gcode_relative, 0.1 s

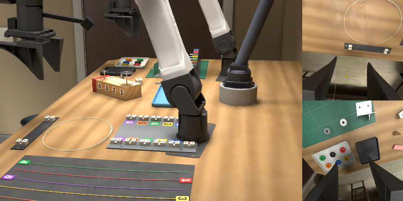R 399 -296 127, 3 4 -100, -1 100 4, 75. L 397 295 127, 7 -1 -100, -5 100 -1, 75. Camera -116 1143 343, 29 -91 -29, -95 -30 -1

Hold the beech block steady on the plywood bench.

G4 P0
